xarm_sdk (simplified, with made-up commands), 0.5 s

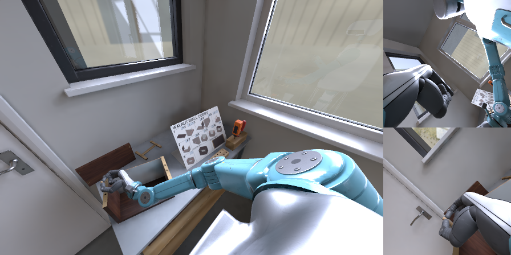R 568 9 990, 48 88 -1, 88 -48 -1, 0, tips 18 36 106, 19 54 108, 7 44 64. L 355 161 1192, 27 -81 -51, -3 53 -85, 0, tips 21 -44 80, 17 -48 124, 6 -44 74. Base. Head -44 37. Camera 98 -61 1491, 58 -56 -59, -70 -72 0
right.set_servo_cartesian([568.3, 8.7, 989.5, -154.5, -89.1, 35.9])
right.set_gripper_position(0)
right.move_thumb(17.8, 36.3, 106.0)
right.move_index(19.2, 54.0, 107.6)
right.move_middle(6.5, 44.4, 64.4)
left.set_servo_cartesian([355.4, 161.0, 1192.4, -121.0, 7.0, -165.6])
left.set_gripper_position(0)
left.move_thumb(20.8, -44.0, 80.2)
left.move_index(17.2, -47.7, 124.5)
left.move_middle(6.3, -43.6, 74.4)
base.move(0.0, 0.0, 0.0)
head.move(-44.3, 36.5)

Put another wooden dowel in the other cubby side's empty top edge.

right.set_servo_cartesian([568.3, 7.5, 982.5, -151.8, -89.0, 33.2])
right.move_thumb(18.4, 38.7, 105.1)
right.move_index(19.8, 50.3, 105.5)
right.move_middle(6.6, 44.5, 64.5)
left.move_thumb(20.7, -44.1, 80.3)
left.move_index(17.1, -47.6, 124.4)
left.move_middle(6.2, -43.8, 74.4)
base.move(0.0, 0.1, 0.0)
head.move(-44.1, 36.6)
